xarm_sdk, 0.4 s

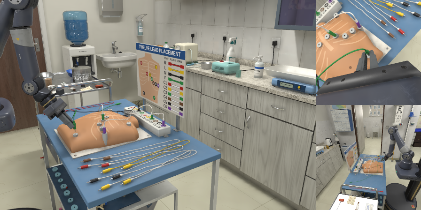R 371 -207 113, 51 -35 -79, -56 -83 0, 11. Base. Camera 103 -1300 563, 51 79 -32, 84 -55 -1
arm.set_servo_cartesian([370.8, -207.2, 112.5, 179.8, -38.3, -33.7])
arm.set_gripper_position(82)
base.move(0.0, 0.0, 0.0)

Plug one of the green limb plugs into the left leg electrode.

arm.set_servo_cartesian([371.2, -202.7, 104.7, 179.8, -38.3, -33.7])
arm.set_gripper_position(0)
base.move(0.0, 0.1, 0.0)
